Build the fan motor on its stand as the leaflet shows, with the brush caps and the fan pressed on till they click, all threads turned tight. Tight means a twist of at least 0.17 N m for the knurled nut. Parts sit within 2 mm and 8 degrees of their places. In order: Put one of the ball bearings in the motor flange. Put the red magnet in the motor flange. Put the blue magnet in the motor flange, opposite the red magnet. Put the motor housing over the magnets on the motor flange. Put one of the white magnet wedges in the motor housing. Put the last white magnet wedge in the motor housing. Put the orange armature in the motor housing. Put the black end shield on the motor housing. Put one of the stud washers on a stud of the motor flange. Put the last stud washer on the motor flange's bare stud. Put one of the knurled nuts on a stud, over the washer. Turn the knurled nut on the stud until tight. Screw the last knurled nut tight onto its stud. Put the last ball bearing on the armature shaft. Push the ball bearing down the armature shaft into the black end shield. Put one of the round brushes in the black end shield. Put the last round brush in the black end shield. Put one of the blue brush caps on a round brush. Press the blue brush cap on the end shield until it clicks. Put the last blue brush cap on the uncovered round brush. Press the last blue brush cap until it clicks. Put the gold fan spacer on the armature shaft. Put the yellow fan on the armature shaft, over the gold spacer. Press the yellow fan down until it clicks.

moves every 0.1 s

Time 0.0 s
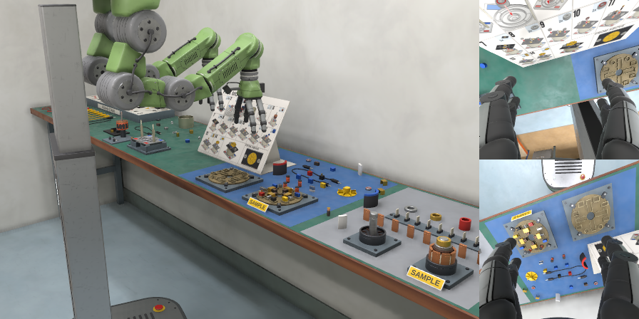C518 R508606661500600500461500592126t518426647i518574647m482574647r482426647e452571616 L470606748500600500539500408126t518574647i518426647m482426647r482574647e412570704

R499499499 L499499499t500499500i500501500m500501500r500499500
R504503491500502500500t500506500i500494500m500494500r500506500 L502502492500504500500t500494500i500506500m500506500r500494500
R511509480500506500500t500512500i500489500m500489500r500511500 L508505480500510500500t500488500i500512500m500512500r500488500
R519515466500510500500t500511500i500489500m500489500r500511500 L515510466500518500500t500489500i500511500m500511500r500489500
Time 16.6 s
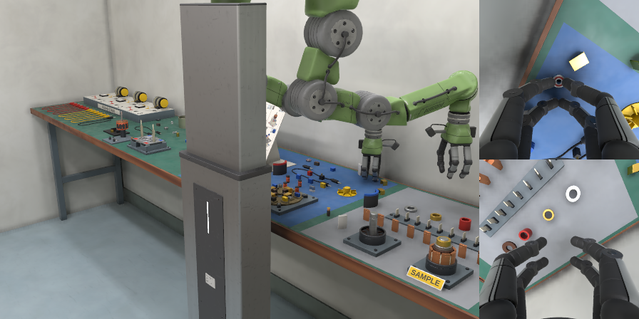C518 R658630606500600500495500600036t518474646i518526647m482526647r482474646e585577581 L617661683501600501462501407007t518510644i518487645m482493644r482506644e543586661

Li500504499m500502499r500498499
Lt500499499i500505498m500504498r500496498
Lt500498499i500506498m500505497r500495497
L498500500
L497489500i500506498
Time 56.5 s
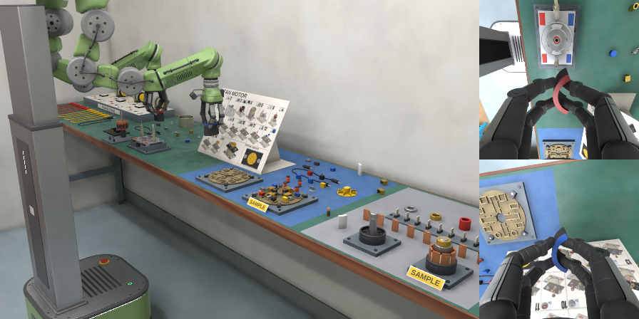C518 R470622732500600500444500583005t519488646i518509646m482508646r482487646e399576710 L407620783501600500578499562004t518510645i518490645m482490646r482511645e336584780

Ri502470482m502472483r502528485 Li498528484m499530482r498472484 B496542500
Ri502470482m502472483r502528485 Li498528484m498530482r498472485 B497537500
Ri502470482m502472483r502528485 Li498528484m498530482r498472485 B498531500
Ri502470482m502472483r502528485 Li498528484m498530482r498472485 B498526500
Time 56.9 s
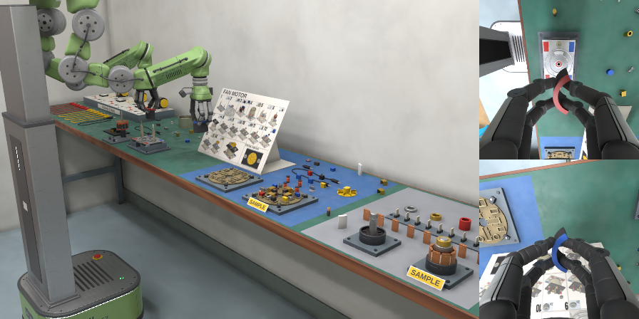C518 R459622743500600500444500583005t519488646i518509646m482508646r482487646e388576721 L396620794501600500578499563004t518510645i518490645m482490646r482511645e325584791

Ri502470482m502472483r502528485 Li498528484m498530482r498472484 B498520500
Ri502470482m502472483r502528485 Li498528484m498530482r498472484 B499513500
Ri502470482m502472483r502528485 Li498528484m498530482r498472485 B500507500
Ri502470482m502472483r502528485 L500499498i498528484m498530482r498472485
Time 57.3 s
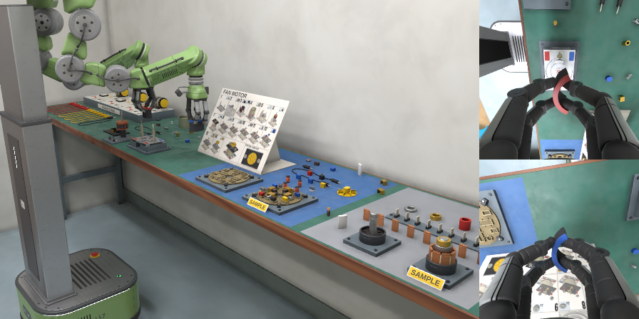C518 R456622746500600500444500583005t519488646i518509646m482508646r482487646e384576726 L393620798501600500578499562004t518510645i518490645m482490646r482511645e320584795

Ri502470482m502472483r502528485 Li498528484m498530482r498472485
Ri502470482m502472484r502528486 Li498528484m498530482r498472485
Ri502470482m502472484r502528486 Li498528484m498530482r498472485
Ri502470482m502472483r502528486 Li498528484m498530482r498472485
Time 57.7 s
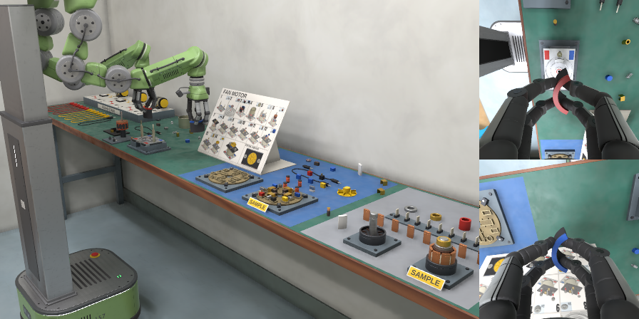C518 R456623746499600500444500583005t519488646i518509646m482508646r482487646e384576726 L394620797501600500578499562004t518510645i518490645m482490646r482511645e320584795

Ri502470482m502471483r502528486 Li498528484m498530482r498472485
Ri502470482m502471483r502528485 Li498528484m498530482r498472485
Ri502470482m502471483r502528485 Li498528484m498530482r498472485
Ri502470482m502472483r502528485 Li498528484m498530482r498472485
Ri502470482m502472483r502528485 Li498528484m498530482r498472485
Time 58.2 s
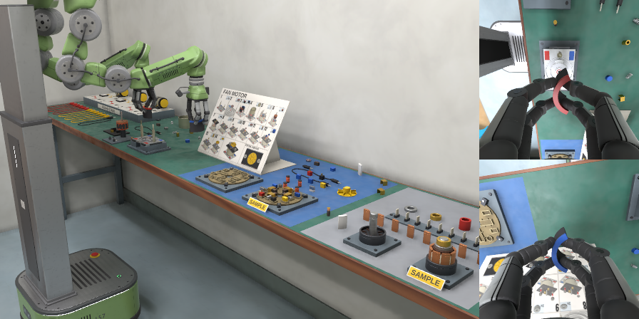C518 R456623746499600500444500583005t519488646i518509646m482508646r482487646e384576726 L393620797501600500578499562004t518510645i518490645m482490646r482511645e320584795

Ri502470482m502472483r502528485 L498499499i498528484m498530482r498472485
Ri502470482m502471483r502528485 L492501494i498528484m498530482r498472485
Ri502470482m502471483r502528485 L486505488i498528484m498530482r498472485e487502497
Ri502470482m502472483r502528485 L486519487i498528484m498530482r498472485e484506498
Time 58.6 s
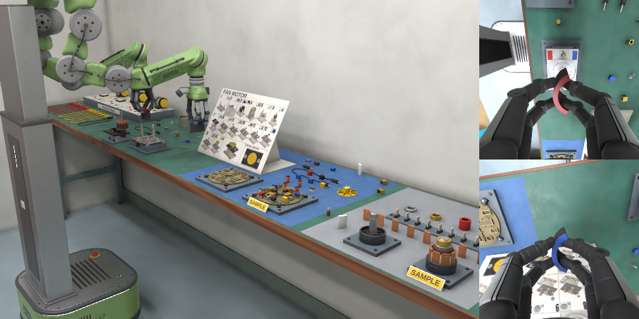C518 R456623746499600500444500583005t519488646i518509646m482508646r482487646e384575726 L391621795501600500578499562004t518510645i518490645m482490646r482511645e318585795

Ri502470482m502472483r502528485 L490532491i498528484m498530482r498472485e485511499
Ri502470482m502472483r502528485 L495536496i498528484m498530482r498472484
Ri502470482m502472483r502528485 L498532500i498528484m498530482r498472484
Ri502470482m502472483r502528485 L499526501i498528484m498530482r498472485
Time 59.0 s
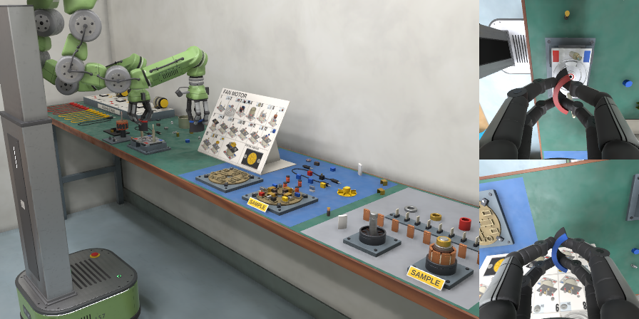C518 R456623746499600500444500583005t519488646i518509646m482508646r482487646e384576726 L389635793501600500578499562004t518510645i518490645m482490646r482511645e313590794

Ri502470482m502472483r502528485 L499521500i498528484m498530482r498472485
Ri502470482m502472483r502528485 L499511500i498528484m498530482r498472485
Ri502470481m502472483r502528485 Li498528484m498530482r498472485
Ri502470481m502472483r502528485 L498499500i498528484m498530482r498472485
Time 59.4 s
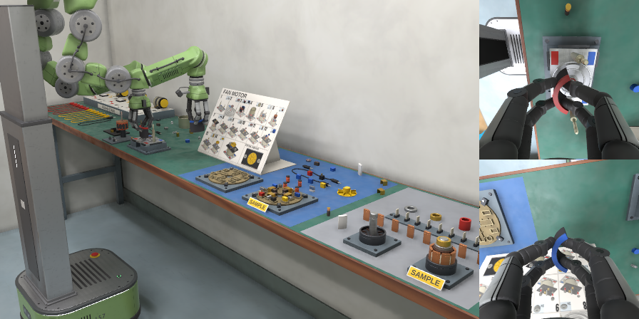C518 R456623746499600500444500583005t519488646i518509646m482508646r482487646e384576726 L389641793501600500578499562004t518510645i518490645m482490646r482511645e312593795

Ri502470481m502472483r502528485 Li498528484m498530482r498472485
Ri502470481m502472483r502528485 Li498528484m498530482r498472485
Ri502470481m502472483r502528485 L499502500i498528484m498530482r498472485
Ri502470481m502472483r502528485 L498506499i498528484m498530482r498472485
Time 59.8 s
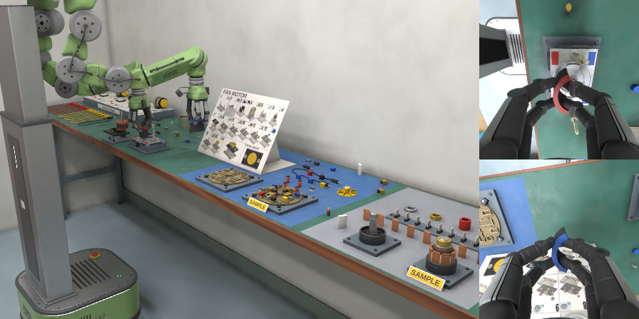C518 R456623746499600500444500583005t519488646i518509646m482508646r482487646e384576726 L389641793501600500578499562004t518510645i518490645m482490646r482511645e312593795

Ri502470481m502472483r502528485 L497507499i498528484m498530482r498472485
Ri502470481m502472483r502528485 L498506500i498528484m498530482r498472485
Rt498522487i502470481m502472483r502528485 L499504500i498528484m498530482r498472485
Ri502470481m502472483r502528485 L499504500i498528484m498530482r498472485
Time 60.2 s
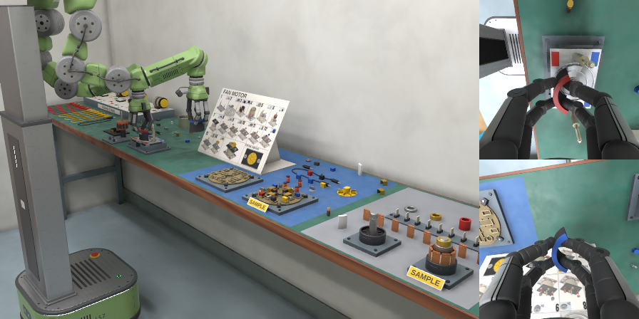C518 R456623746499600500444500583005t519488645i518509646m482508646r482488646e384576726 L389644792501600500578499562004t518510645i518490645m482490646r482511645e312594795

Ri502470482m502472484r502527486 L499503501i498528484m498530482r498472485
Ri502470482m502472484r502527486 L500501501i498528484m498530482r498472485
Ri502470482m502472484r502527486 L500499501i498528484m498530482r498472484
Ri502470482m502471483r502527486 Li498528484m498530482r498472484
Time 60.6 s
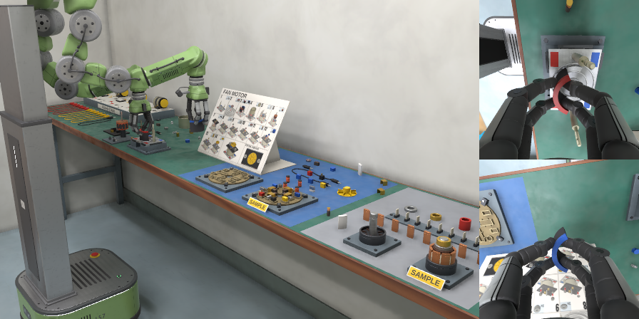C518 R456623746499600500444500583005t518488645i518509646m482509646r482488646e384576726 L389645793501600500578499562004t518510645i518490645m482490646r482511645e312594795

Ri502470482m502471483r502527486 Li498528484m498530482r498472485
Ri502470482m502471483r502527486 Li498528484m498530482r498472485
Ri502470482m502471483r502527486 Lt501484492i498523488m498525486r498477488
Ri502470482m502471483r502527486 Lt500494497i499509496m499510496r499491496
Ri502470482m502471483r502527486 Lt500501500i500499500m500499500r500501500
Ri502470482m502471483r502527486 Lt500501500
Ri502470482m502471483r502527486 Lt500501500i500499500m500499500r500501500
Ri502470482m502471483r502527486 Lt500502500i500498500m500499500r500502500
Rt500522488i502470482m502471483r502527486 Lt501504500i500495500m500495500r500504500
Ri502470482m502471483r502527486 L499500500t501506500i500494500m500493500r500506500
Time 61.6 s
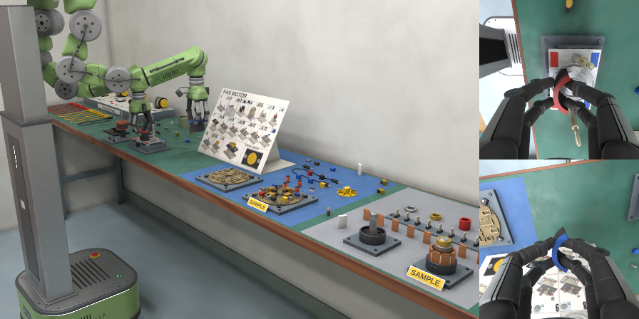C518 R456623746499600500444500583005t518488645i518509646m482509646r482488646e384576726 L389645793501600500578499562012t518515646i518486646m482486646r482515646e312594795

Ri502470482m502471483r502527486 Lt501506500m500495500r500506500
Ri502470482m502471483r502527486 Lt500503500r500502500
Rt499522488i502470482m502471483r502527486 Lt500500501
Ri502470482m502471483r502527486 Li500500501r500499501
Ri502470482m502471483r502527486
Ri502470482m502471483r502527486
Ri502470482m502471483r502527486
Ri502470482m502471483r502527486
Ri502470482m502471483r502527486
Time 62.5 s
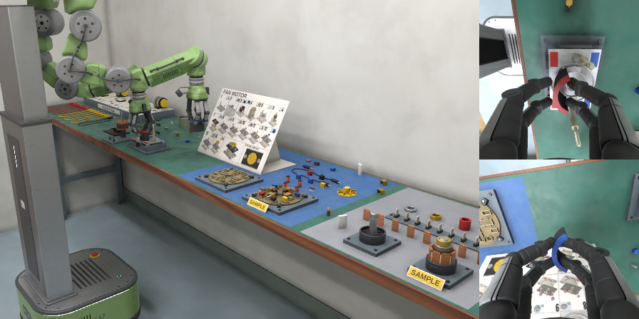C518 R456623746499600500444500583005t519488645i518509646m482509646r482488646e384576726 L389645793501600500578499562021t518519647i518482647m482481646r482519647e312594795

R499498501500499500500i502470482m502471483r502527486 L498498500
R502498511500492500500i502470482m502471483r502527486 L498490500
R505498524500483500500i502470482m502471483r502527486 L499479500t500502500i500498500m500498500r500501500
R497498537500475500500i502470482m502471483r502527486 L498465504500498500500t500507500i500493500m500493500r500507500
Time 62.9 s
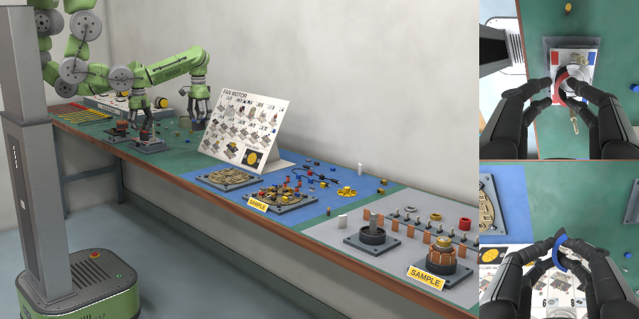C518 R458622752499600500432499573005t519488645i518509646m482509646r482488646e386575727 L389639793501600500578499563023t518520647i518481647m482480647r482519647e312593795

R484497544500470499500i502470482m502471483r502527486 L497456509500495500500t500512500i500487500m500487500r500513500
R470496545500466499500i502470482m502471482r502527486 L492463526500491500500t500516500i500484500m500484500r500517500
R461496540500463500500i502470482m502471482r502527486 L487477544500488500500t500517500i500482500m500482500r500518500
R456496535501461500500i502470482m502471483r502527486 L483489555500486501500t500517500i500482500m500482500r500518500
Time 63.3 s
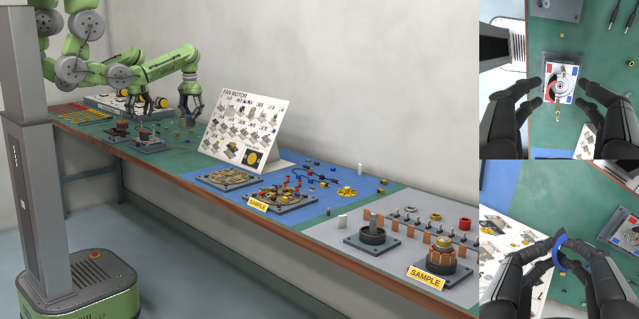C518 R447622768500600499407500537005t519488645i518509646m482509646r482488646e381574731 L386627803502600500570499571055t518537647i518465647m482465647r482536647e311586796

R455496532501460500500i502470482m502471483r502527486 L483494558500485501500t500516500i500482500m500482500r500517500
R454497531500460501500i502470482m502471483r502527486 L484497558501484500500i500488499r500512499
R455498530500461501500i502470482m502471482r502527486 L485497558501483500500
R455498530500464501500i502470482m502471482r502527486 L485497558501482500500
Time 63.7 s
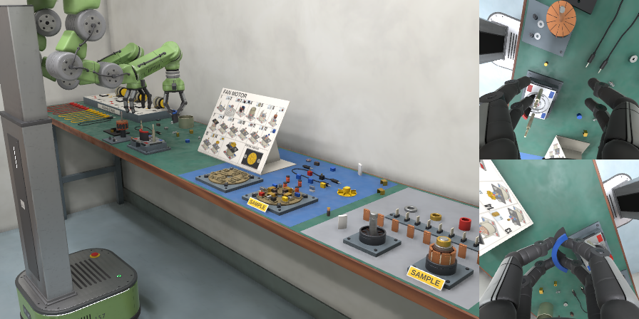C518 R428621782500600499402500480005t519488645i518509646m482509646r482488646e373573731 L380625827501600500552499585088t518552647i518448647m482448647r482552647e310585800

R454498530501467501500i502470482m502471482r502527486 L484497558501482500500r500501500
R453499530501471501500i502470482m502471483r502527486 L484500558501483500500
R454501529501476500500i502470482m502471483r502527486 L484504557501483500500
R458511527500486500500i502470482m502471482r502527486 L486516551501485500500
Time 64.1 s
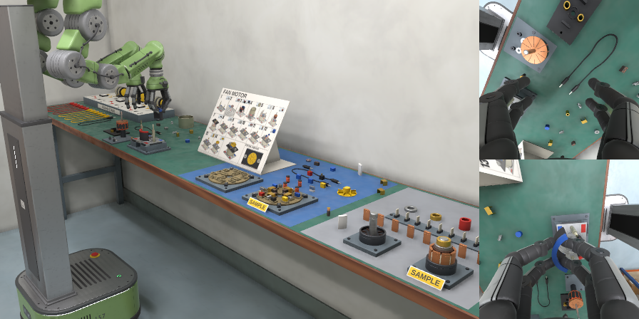C518 R409621794501600499420500440005t519488645i518509646m482509646r482488646e368574731 L373625851501600500529500596089t518552647i518447646m482447647r482553647e313584807

R464523523i502470482m502471482r502527486 L488528543501487500500
R478532515i502470482m502471482r502527486 L493532527501489500500
R491535506501501501500i502470482m502471482r502527486 L497527511502491500500
R498532500i502470482m502471482r502527486 L499516501
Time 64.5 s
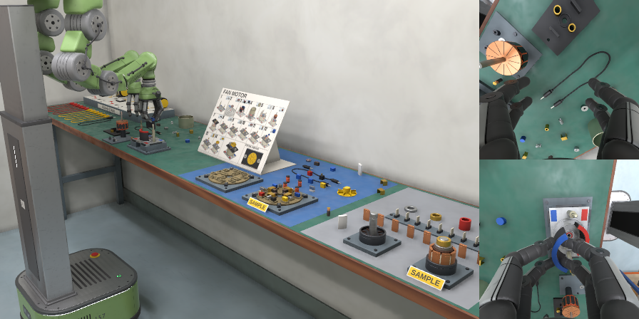C518 R399635801500600499423499437005t519488645i518509646m482509646r482488646e367580732 L370638864501600500512499599089t518553647i518447646m482447647r482553647e314589811

R500526497i502470482m502471482r502527486
R500515497i502470482m502471482r502527486
R500506499i502470482m502471482r502527486 L500500499500500500500
Ri502470482m502471482r502527486
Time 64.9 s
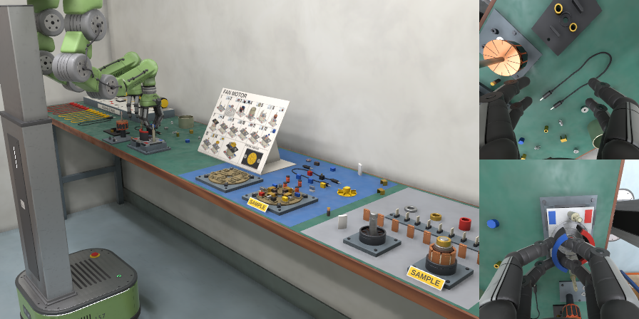C518 R399640801500600499422500437005t519488645i518509646m482509646r482488646e366584732 L370638864501600501512499599089t518553647i518447646m482447647r482553647e314590811

Ri502470482m502471482r502527486
Ri502470482m502471482r502527486
Ri502470482m502471482r502527486 L499499499
Ri502470482m502471482r502527486
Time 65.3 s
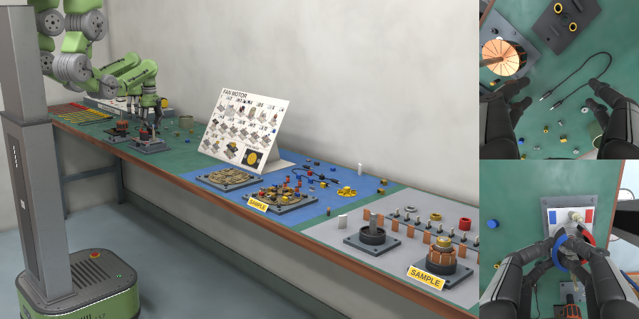C518 R399640801500600499422500437005t519488645i518509646m482509646r482488646e366584732 L370638864501600501512499599089t518553647i518447646m482447647r482553647e314590811

R500499498i502470482m502471482r502527486
Ri502470482m502471482r502527486
Ri502470482m502471482r502527486
Ri502470482m502471482r502527486
Ri502470482m502471482r502527486
R500500499i502470482m502471482r502527486
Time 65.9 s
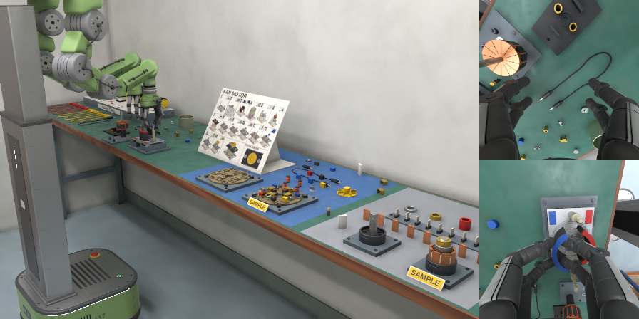C518 R399640801500600499422500437005t519488645i518509646m482509646r482488646e366584732 L370638864501600501512499599089t518553647i518447646m482447647r482553647e314590811

R500504500i502470482m502471482r502527486
R500507500i502470482m502471482r502527486
R500506500i502470482m502471482r502527486
R500505499i502470482m502471482r502527486
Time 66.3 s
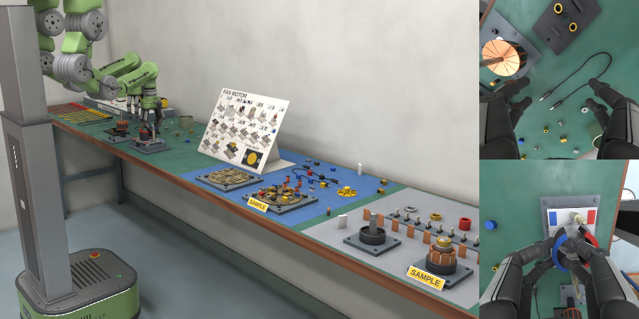C518 R399643801500600499422499437005t519488645i518509646m482509646r482488646e367585732 L370638864501600501512499599089t518553647i518447646m482447647r482553647e314590811

R499504499i502470482m502471482r502527486
R499503499i502470482m502471482r502527486
R498501499i502470482m502471482r502527486
R498500498i502470482m502471482r502527486
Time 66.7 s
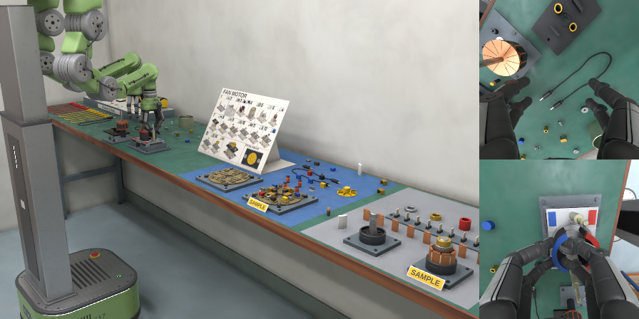C518 R399644801500600499422500437005t519488645i518509646m482508646r482488646e366586732 L370638864501600501512499599089t518553647i518447646m482447647r482553647e314590811

Ri502470482m502471483r502527486
Ri502470482m502471483r502527486
Ri502470482m502471483r502527486
Ri502470482m502471483r502527486
Rt499513494i501482491m501483491r501516493
Rt500501500i500498500m500498500r500502500
Rt500499500i500501500m500501500r500499500
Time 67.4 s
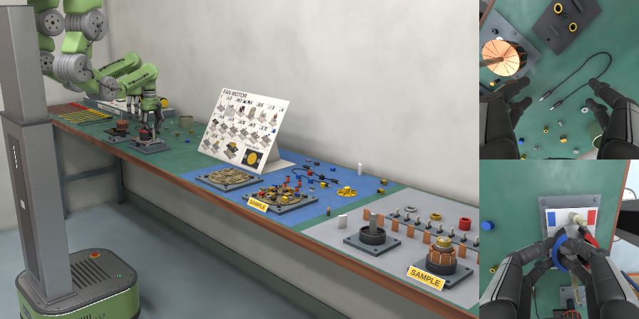C518 R399644801500600500422500437007t519487646i518510646m482509646r482487646e366586731 L370638864501600501512499599089t518553647i518447646m482447647r482553647e314590811

Rt500499500i500501500m500501500r500499500
Rt500499499i500502499m500502499r500499499
Rt500498499r500498499
Rt500497500i500504500m500504500r500497500
Rt500497500i500504500r500497500
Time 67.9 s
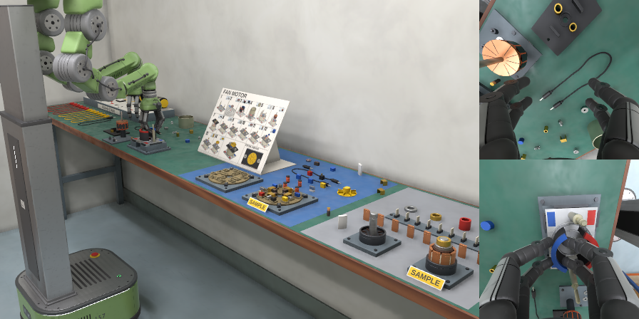C518 R399645801500600499422500437012t519484645i518512646m482512646r482484646e366586731 L370638864501600501512499599089t518553647i518447646m482447647r482553647e314590811

Rt500499500m500503500r500499500
Ri500504500m500505500r500499500
Rt500500501
Ri500502501
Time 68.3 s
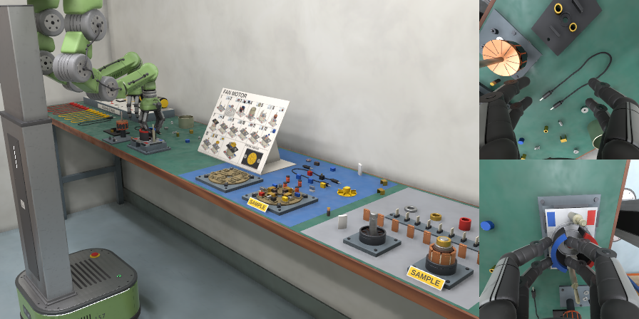C518 R399645801500600499422500437019t519482646i518517646m482517646r482482646e366586731 L370638864501600501512499599089t518553647i518447646m482447647r482553647e314590811

Rt500499501
hold
hold
R500489499 L502492503500499500500
R500477499t500497500i500503500m500503500r500497500 L506485510500497500500
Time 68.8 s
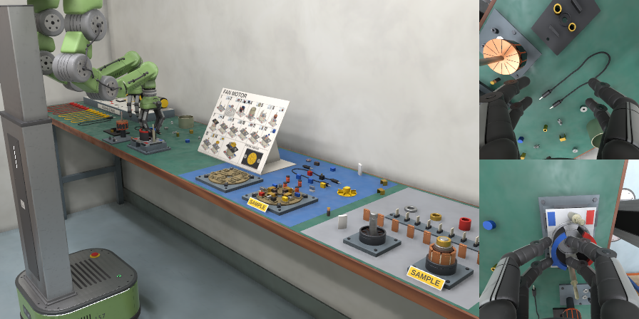C518 R399642801500600500422500437021t519482647i518518647m482519646r482482646e366585731 L370636865501600501511499599089t518553647i518447646m482447647r482553647e315589811

R499463500t500491500i500509500m500509500r500491500 L513483523500496500500
R497457500500498500500t500491500i500509500m500509500r500491500 L519487533500496500500
R493465503500497500500e501488505 L523489538500495500500
R489480505499497500500 L522490537501495500500
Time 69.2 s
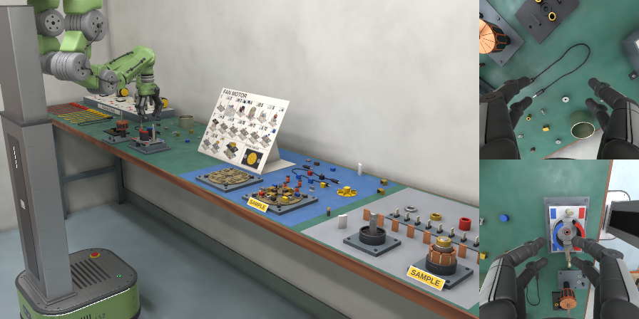C518 R397627802500600500424500435039t519472647i518527647m482527646r482473646e366579732 L378631879500600500504500600089t518553647i518447646m482447647r482553647e324583822

R491492503 L517492529501496500500
R495496500 L511493519501497499500
R498499498 L505496508501498499500
hold
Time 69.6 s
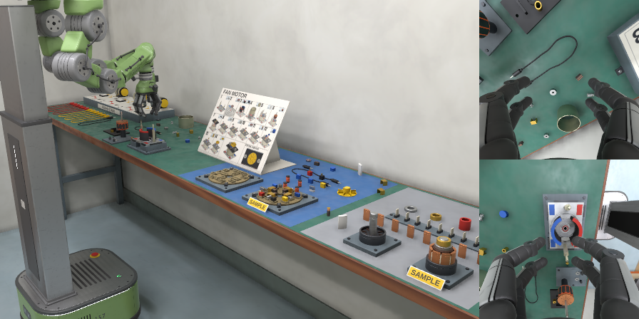C518 R395626802500600499424500435040t519472647i518528647m482528646r482472646e366579733 L383629886500600501501499600089t518553647i518447646m482447647r482553647e330579830

L499499499
hold
hold
hold
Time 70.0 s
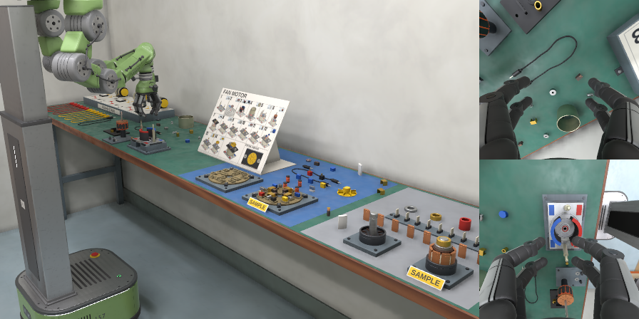C518 R395626802500600499424500435040t519472647i518528647m482528646r482472646e366579733 L383629886500600501501499600089t518553647i518447646m482447647r482553647e330579830

R500500500 L500500499
hold
L500499499
hold
L500499499
hold
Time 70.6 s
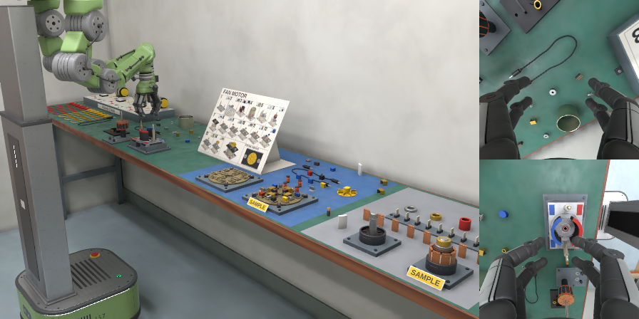C518 R395626802500600499424500435040t519472647i518528647m482528646r482472646e366579733 L383630886500600501501499600089t518553647i518447646m482447647r482553647e330579830

B503498500
B511494500
B523487499
B535480499
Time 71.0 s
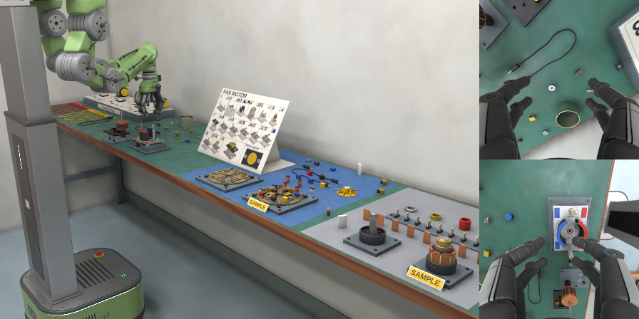C518 R401625803501600499424500435040t519472647i518528647m482528646r482472646e371579734 L388629887501600501501499600089t518553647i518447646m482447647r482553647e335579831

B544475498
B548473498
B549472498
B546474499
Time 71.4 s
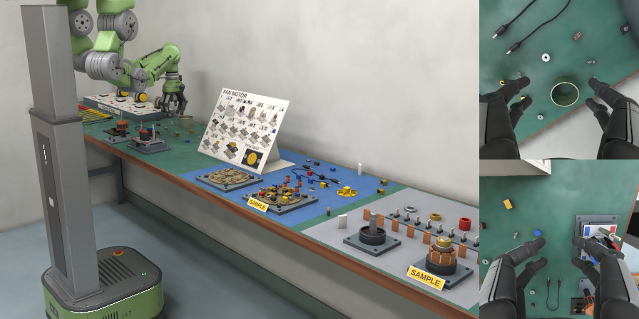C518 R427626808500600499424499435040t519472647i518528647m482528646r482472646e393579738 L415630891500600501501499600089t518553647i518447646m482447647r482553647e358579835

B539478499
B529484499
R495498499 B517490499
hold
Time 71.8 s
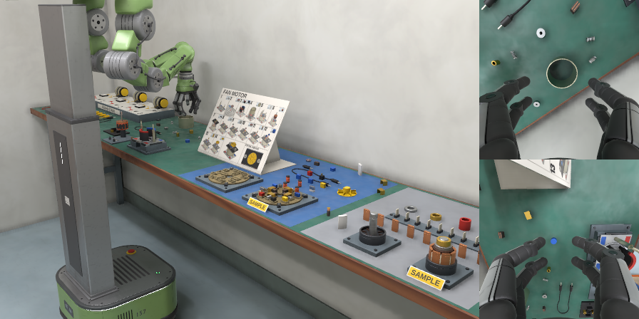C518 R439626809500600499424499435040t519472647i518528647m482528646r482472646e408579740 L427630893500600501502499600089t518553647i518447646m482447647r482553647e372579837

hold
hold
hold
hold
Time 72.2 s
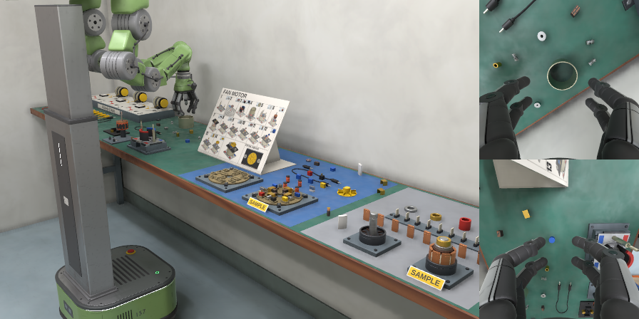C518 R437626809501600499424500435040t519472647i518528647m482528646r482472646e408579740 L425629893501600501502499600089t518553647i518447646m482447647r482553647e372579837

hold
hold
hold
hold
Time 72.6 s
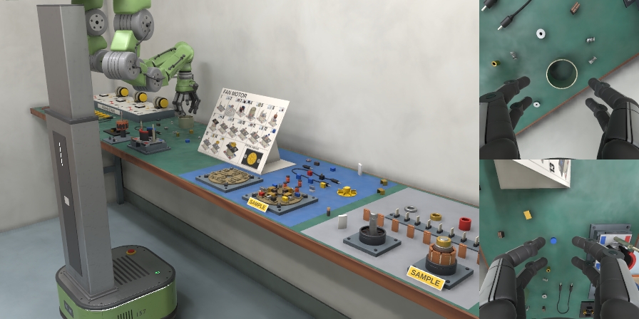C518 R438626809500600499424499435040t519472647i518528647m482528646r482472646e408579740 L426630893500600501502499600089t518553647i518447646m482447647r482553647e373579837

hold
L498511501
L499523504
L499526505499499500500
